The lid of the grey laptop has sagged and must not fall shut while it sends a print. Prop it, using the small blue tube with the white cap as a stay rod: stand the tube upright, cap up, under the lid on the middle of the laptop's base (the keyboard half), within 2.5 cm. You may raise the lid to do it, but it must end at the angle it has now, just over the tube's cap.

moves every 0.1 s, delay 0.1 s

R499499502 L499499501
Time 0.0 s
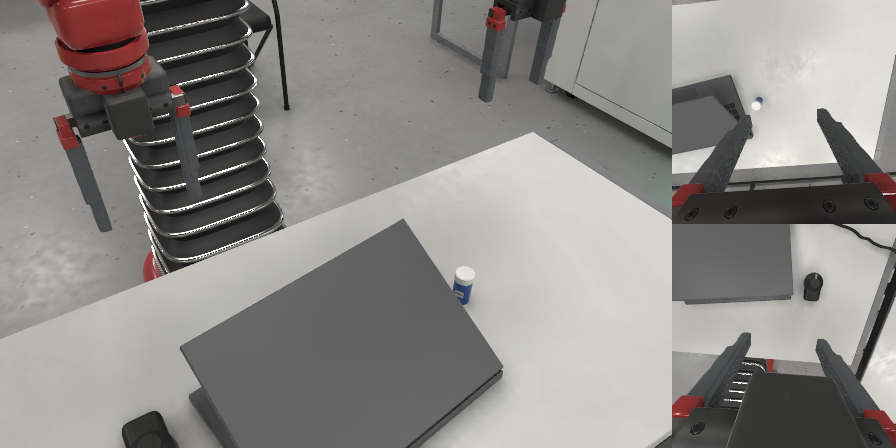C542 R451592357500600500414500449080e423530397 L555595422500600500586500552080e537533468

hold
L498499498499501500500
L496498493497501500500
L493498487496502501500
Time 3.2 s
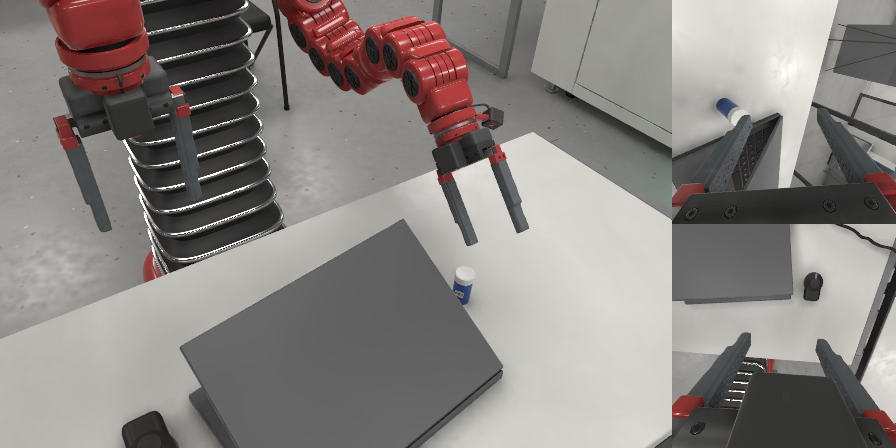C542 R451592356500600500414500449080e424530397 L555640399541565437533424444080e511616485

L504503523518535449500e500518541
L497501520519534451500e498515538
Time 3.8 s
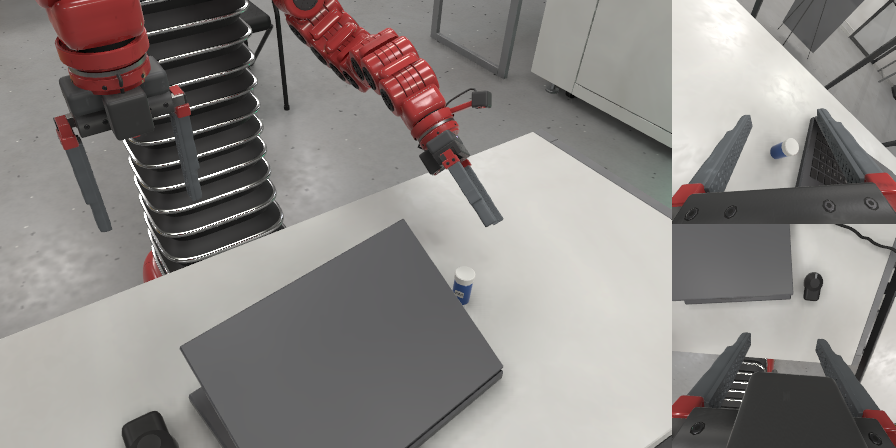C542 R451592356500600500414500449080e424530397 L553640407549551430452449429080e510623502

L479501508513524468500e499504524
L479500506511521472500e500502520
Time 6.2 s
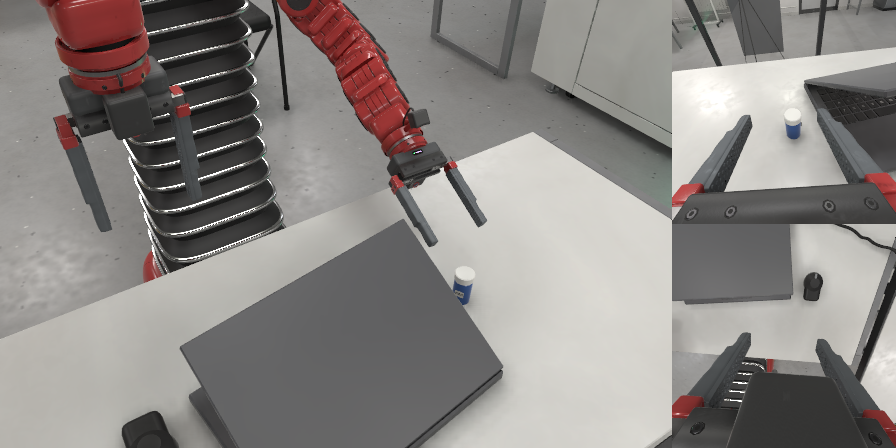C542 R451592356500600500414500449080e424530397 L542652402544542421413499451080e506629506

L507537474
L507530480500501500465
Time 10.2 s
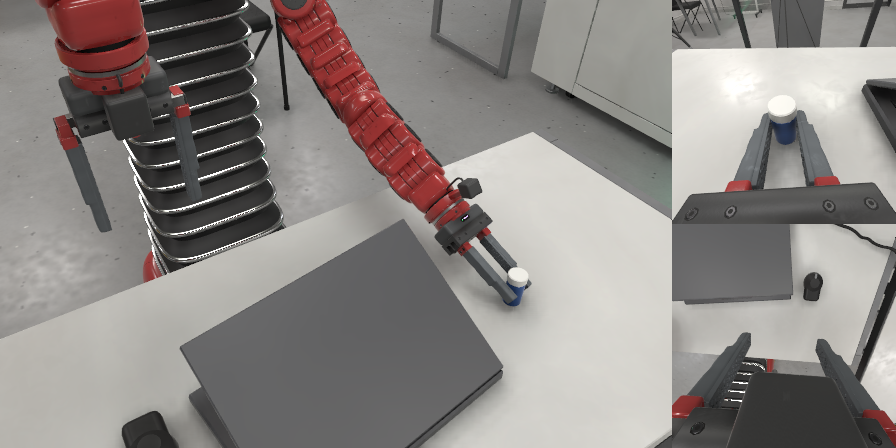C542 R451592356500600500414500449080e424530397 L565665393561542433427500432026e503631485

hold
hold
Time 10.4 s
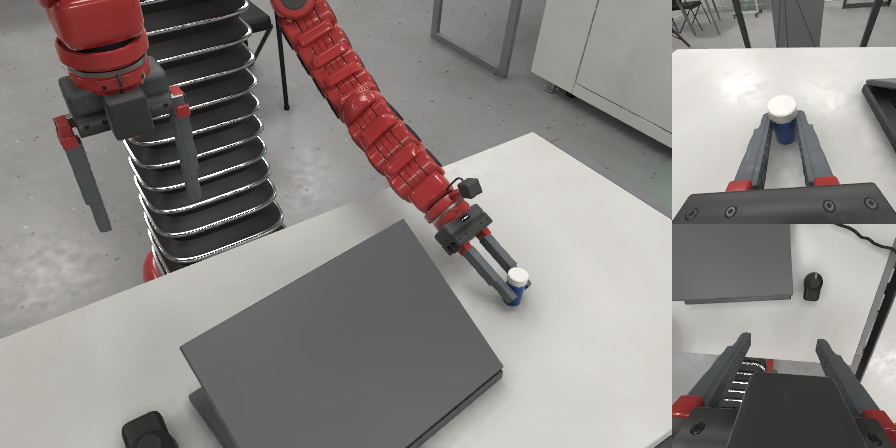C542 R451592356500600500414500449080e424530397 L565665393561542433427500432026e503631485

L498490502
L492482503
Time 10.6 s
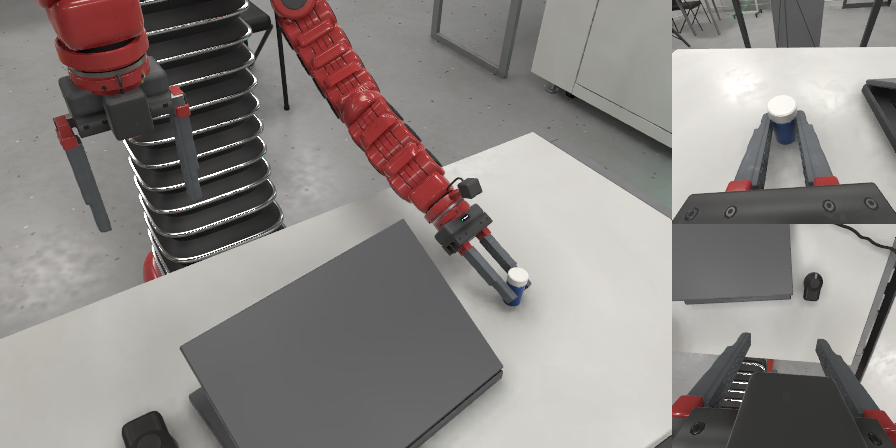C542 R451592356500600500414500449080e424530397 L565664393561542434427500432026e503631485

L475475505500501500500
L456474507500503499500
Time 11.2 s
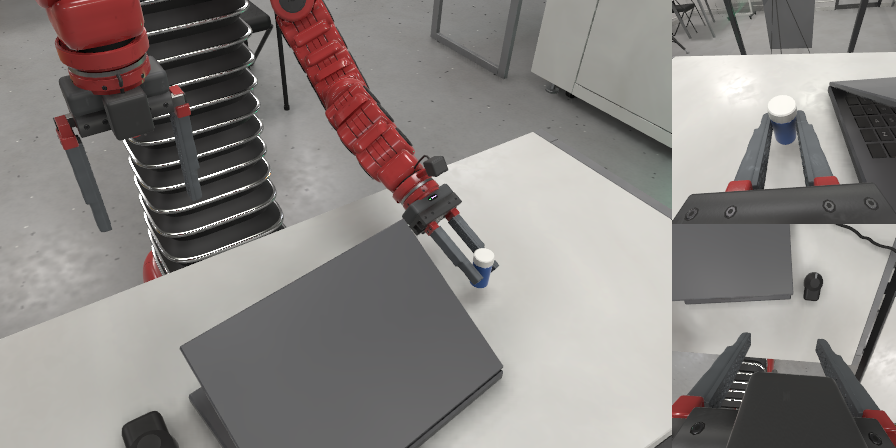C542 R450592356500600500414500449080e424530397 L546656395558543431424500435026e494633492

L421497492500504500500
L420498489499504500500
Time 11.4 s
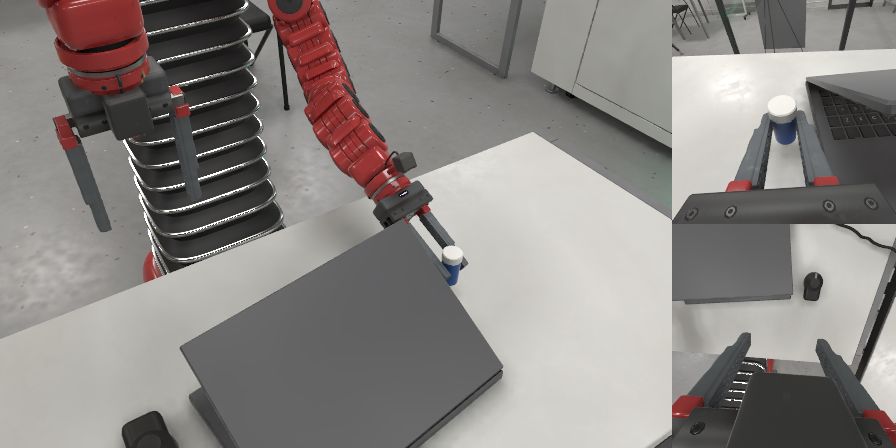C542 R450592356500600500414500449080e424530397 L531655394556543429422500438026e488634492

L420499486500505500500
L422500483500505500500e451502487
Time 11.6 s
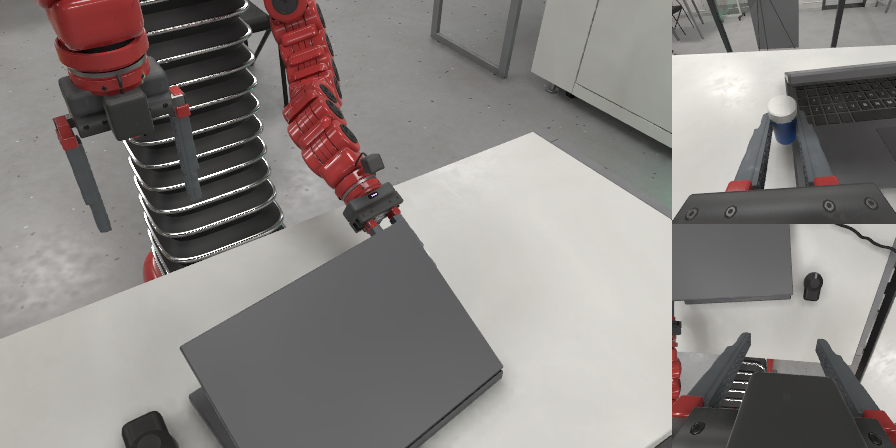C542 R451592356500600500414500449080e424530397 L522655392555542428421500439026e481635491

L423501479500505500500
L425501475500505500500
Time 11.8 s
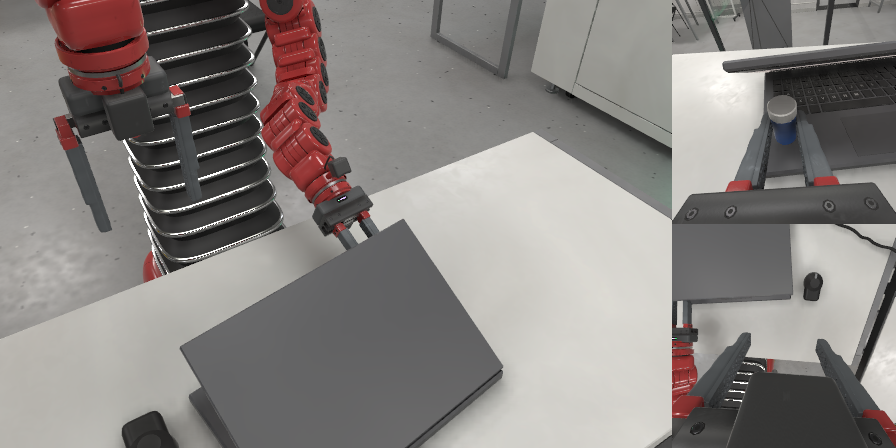C542 R451592356500600500414500449080e424530397 L510655390553542427419500441026e473635488

L430502470500505500500
L439502467500505500500
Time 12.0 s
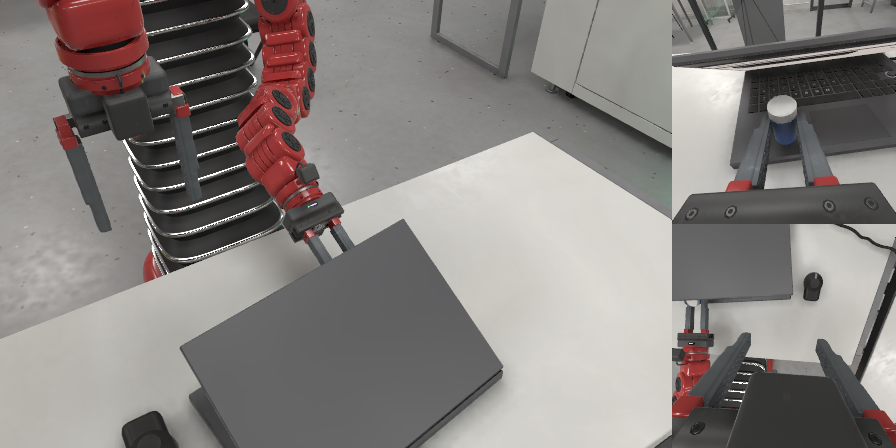C542 R450592356500600500414500449080e424530397 L499655385552542425418500443026e466634485

L456501469500504500500
L472501475
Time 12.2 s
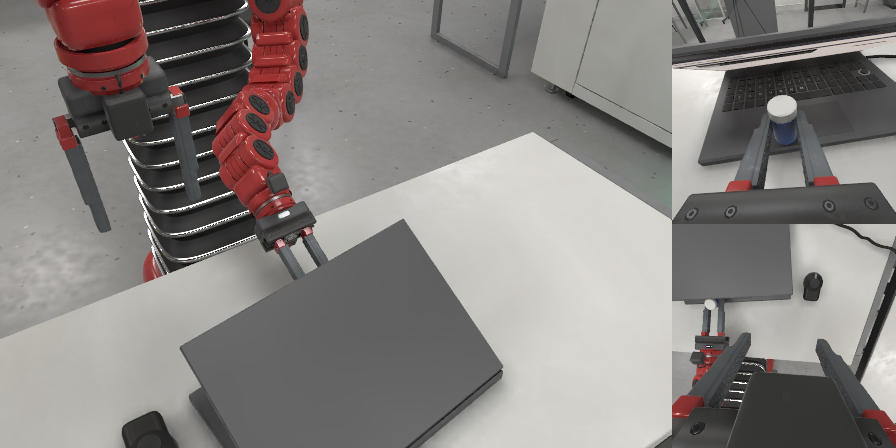C542 R450592356500600500414500449080e424530397 L489656380550542424416501445026e461633480

L486499484500502501500
hold
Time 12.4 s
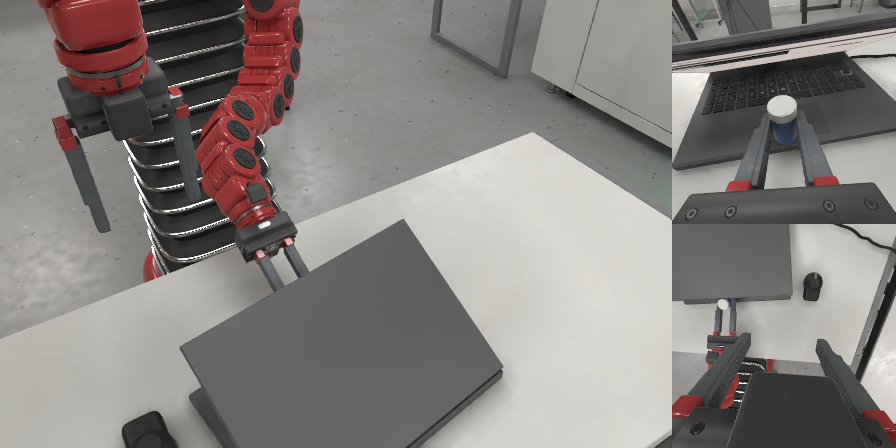C542 R450592356500600500414500449080e424530397 L485656376549542424416501446026e458631477

hold
L500499500
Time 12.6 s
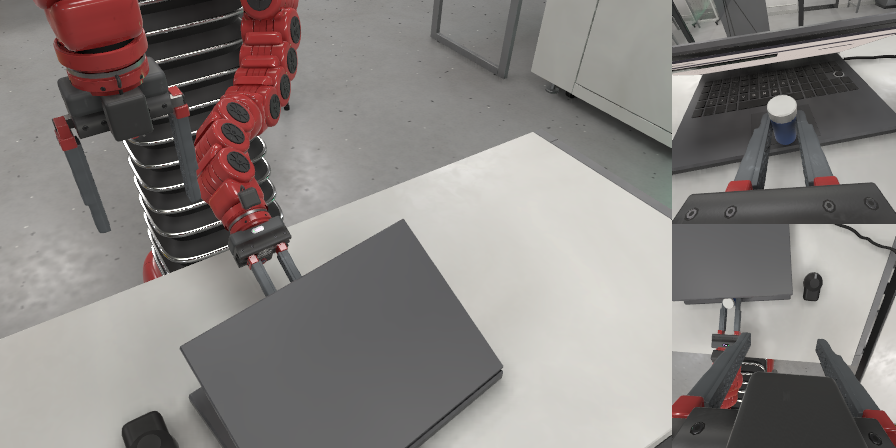C542 R450592356500600500414500449080e424530397 L484656375548542423415500447026e458631477

hold
L500499501
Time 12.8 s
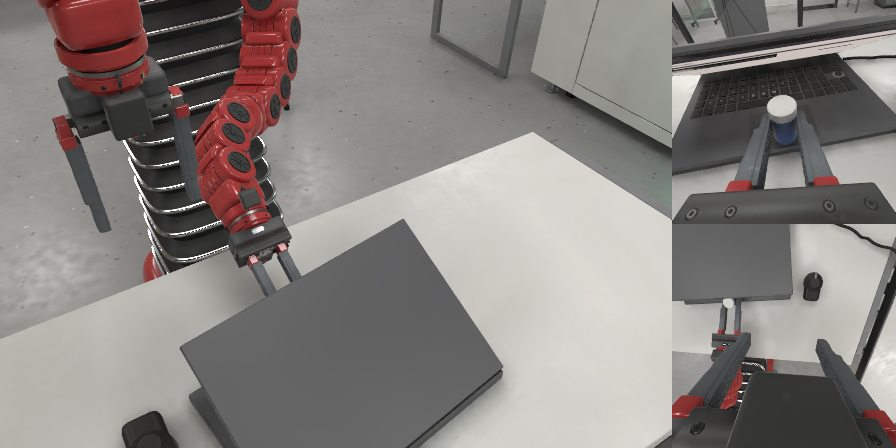C542 R450592356500600500414500449080e424530397 L484656374548542423415500447026e458631476

L501499500
L505499496
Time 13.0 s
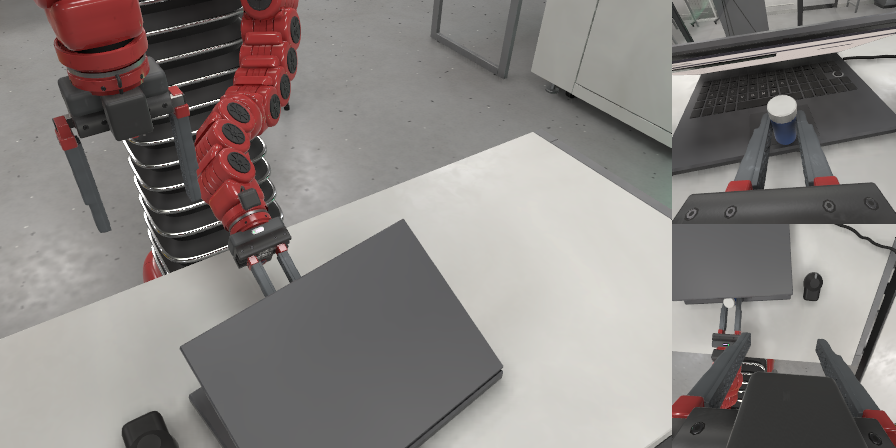C542 R450592356500600500414500449080e424530397 L484657374548542423415500447026e458631476

L510500490
L517501481
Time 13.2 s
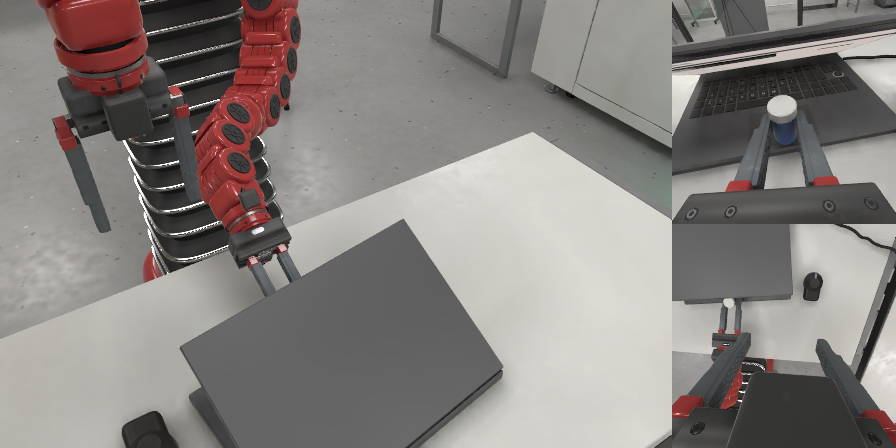C542 R450592356500600500414500449080e424530397 L485657373548542423415500447026e459631475

L522501474
L525502471
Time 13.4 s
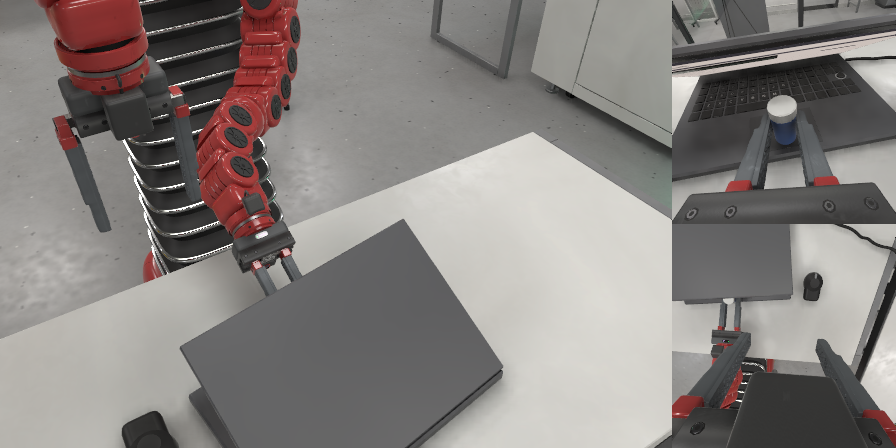C542 R450592356500600500414500449080e424530397 L488657369549542423416500446026e460629472

L525503472
L524502474
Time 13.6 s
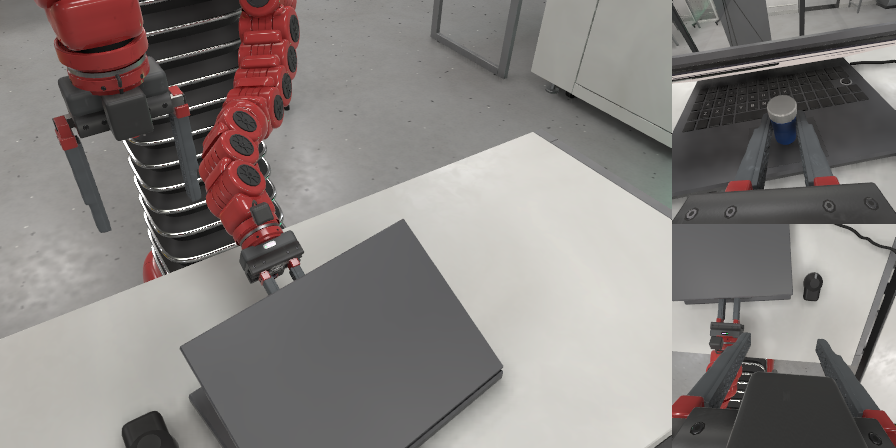C542 R450592356500600500414500449080e424530397 L492658364549542424416501446026e462627467

L520501477
L518502480
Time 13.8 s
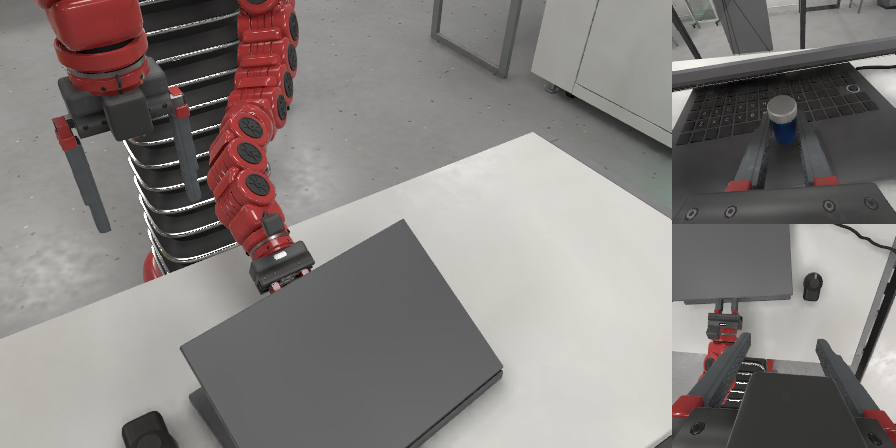C542 R450592356500600500414500449080e424530397 L495659360549542424416500446026e463625463

L515501483
L512504487
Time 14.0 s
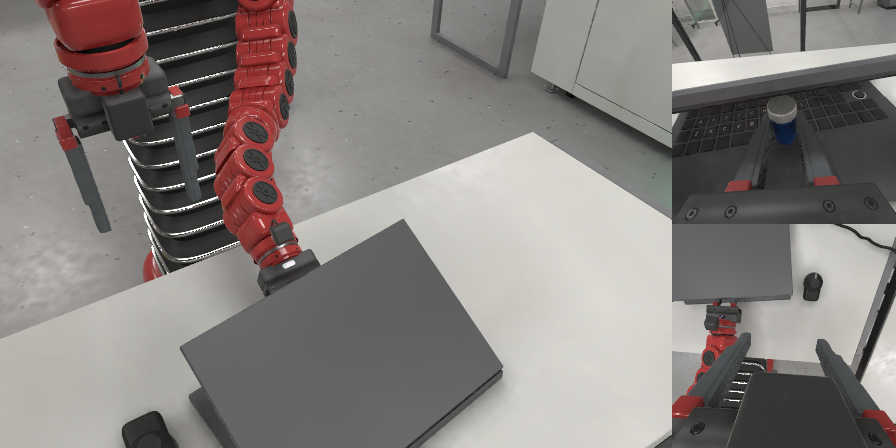C542 R450592356500600500414500449080e423530397 L498659357549542423415500447026e464622460

L509503490
L506503493
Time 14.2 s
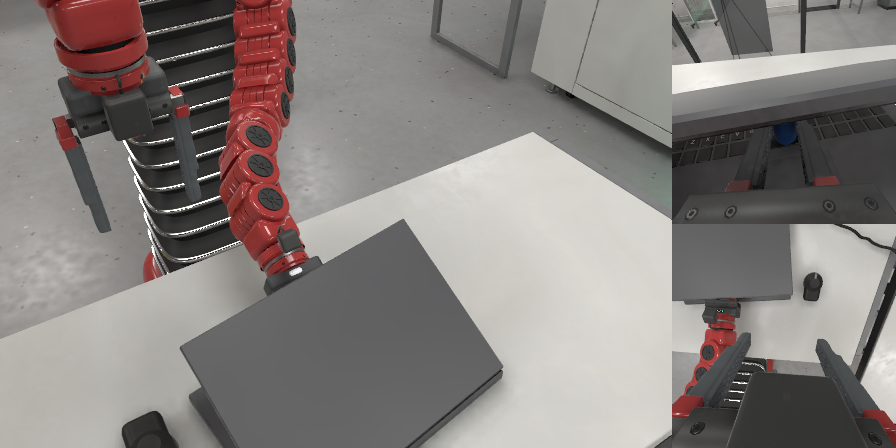C542 R450592356500600500414500449080e423530397 L499660356549542423416500447026e465620457

L504502497
L503502500
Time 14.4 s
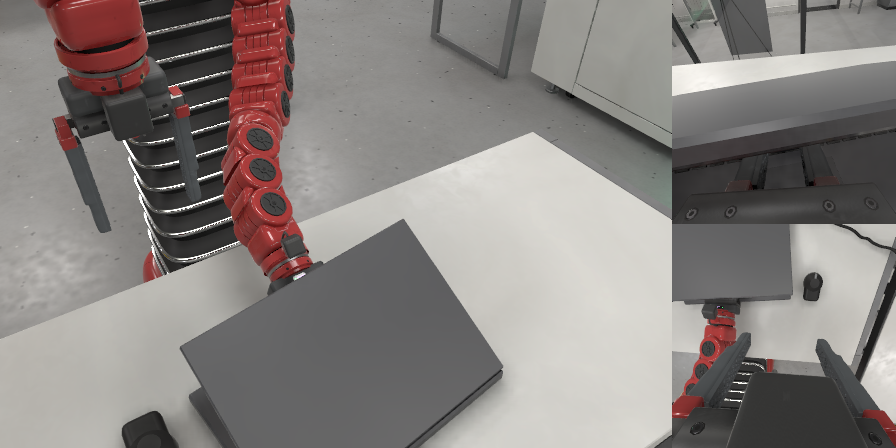C542 R450592356500600500414500449080e423530397 L500661354548542423415500447026e465619456

hold
hold
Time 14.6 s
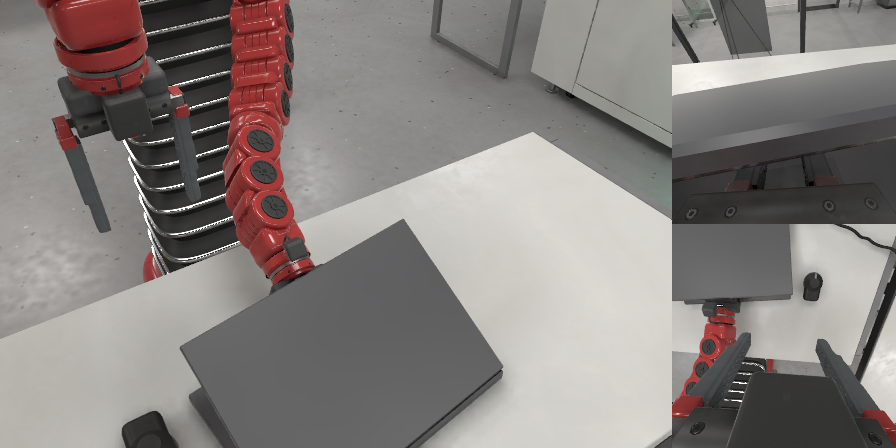C542 R450592356500600500414500449080e424530397 L500661354548542423415500447026e465619455

hold
hold
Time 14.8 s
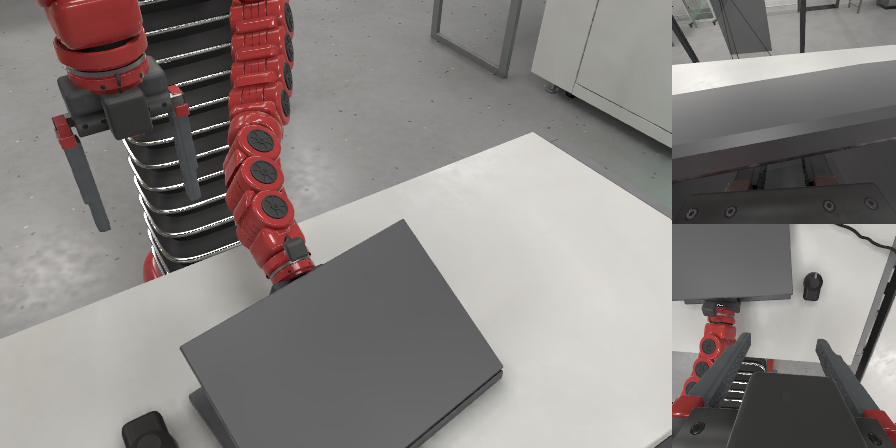C542 R450592356500600500414500449080e424530397 L500661354548542423415500447026e465619455

L501499501
hold
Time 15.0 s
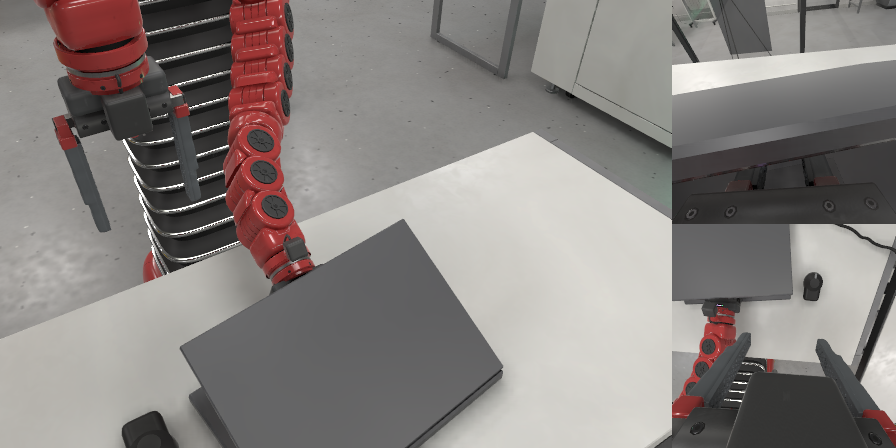C542 R450592356500600500414500449080e424530397 L500661354548542423415500447026e465619455

hold
hold
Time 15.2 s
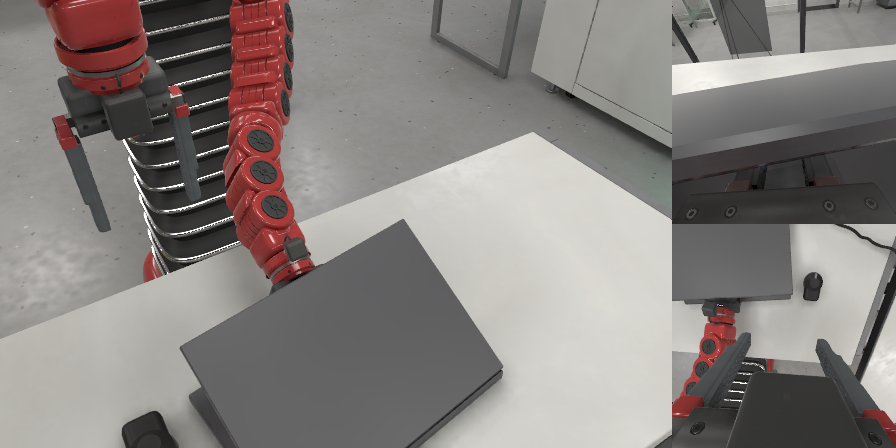C542 R450592356500600500414500449080e424530397 L500661354548542423415500447026e465619455

L501499501500500500518
hold
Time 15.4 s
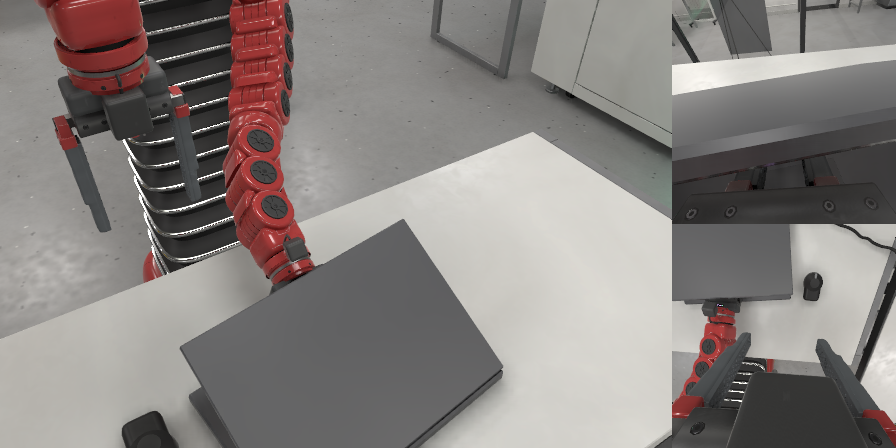C542 R450592356500600500414500449080e424530397 L500661354548542423415500447026e465619455

hold
hold
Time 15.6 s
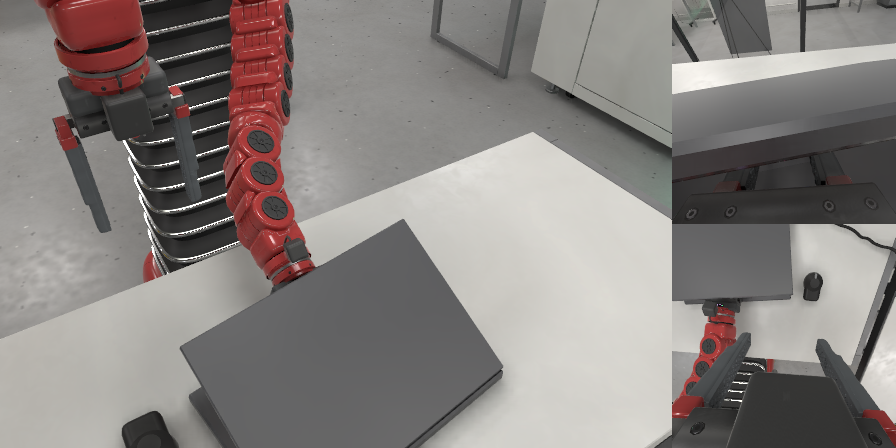C542 R450592356500600500414500449080e424530397 L501661354548543423415500447044e465619455

L499496504500500500512
L496497509
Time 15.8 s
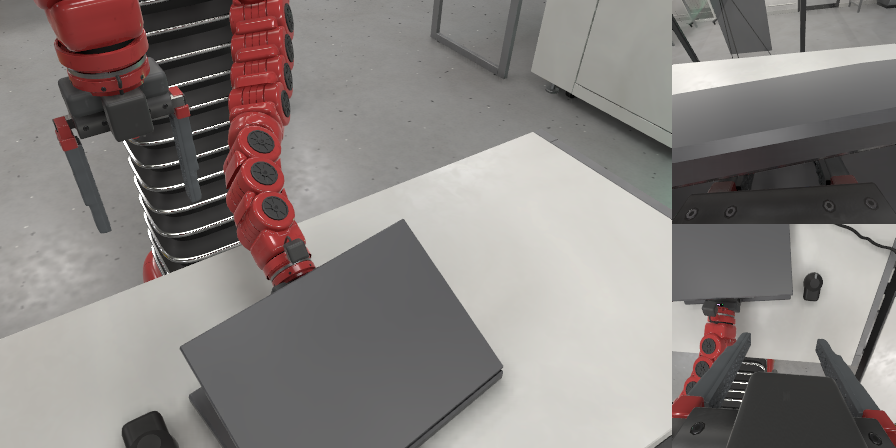C542 R450592356500600500414500449080e424530397 L500661354548542423415500447051e465619455

L491496517500500500505
L484495529
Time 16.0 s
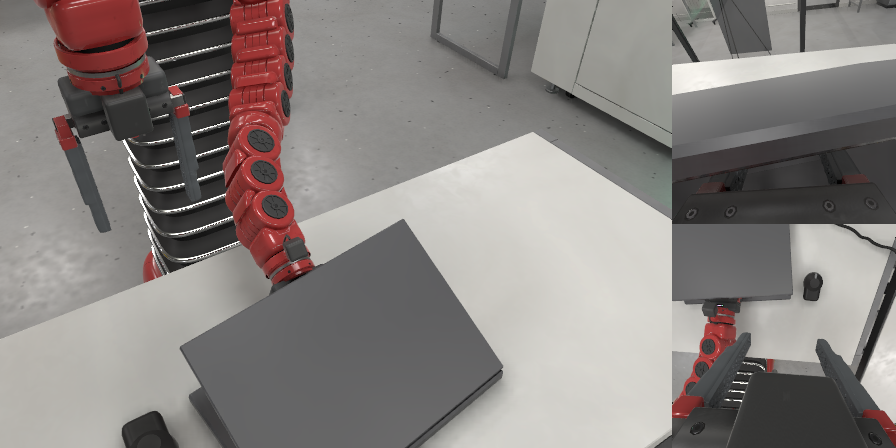C542 R450592356500600500414500449080e424530397 L500660355548543423415500447061e465621457

L475493541499500500504
L469489549
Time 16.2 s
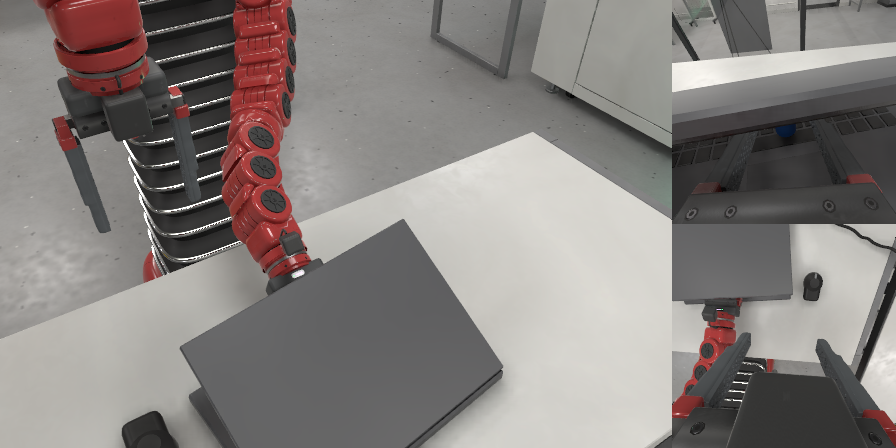C542 R450592356500600500414500449080e424530397 L497660359548543423415500447065e465625463

L465487553499500499505
L464485554
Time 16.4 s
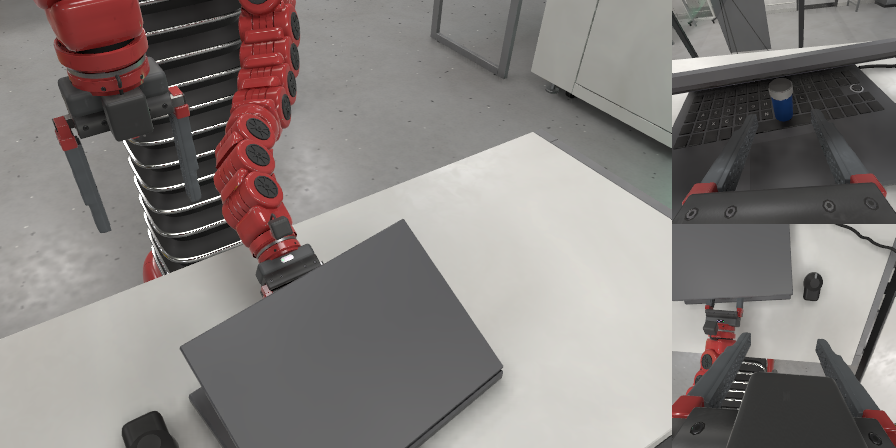C542 R450592356500600500414500449080e424530397 L492658367547543423415500447070e463629471

L464484551500499499505
L467483546
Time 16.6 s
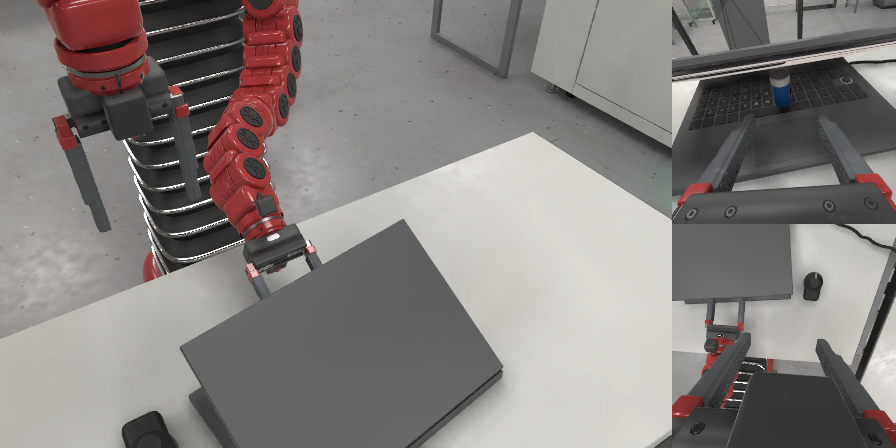C542 R450592356500600500414500449080e424530397 L485655377547543423415500448075e461631479

L472485539500499500505
L480488529
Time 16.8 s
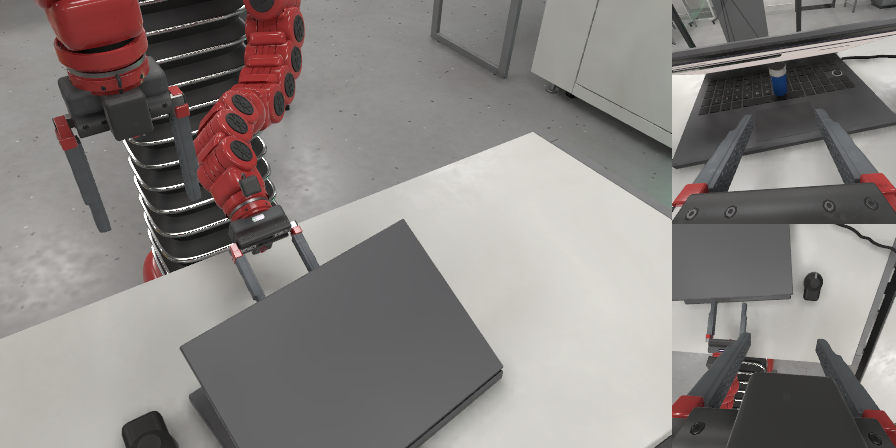C542 R450592356500600500414500449080e424530397 L481653382547543423415500448080e458632484

L486492520
hold
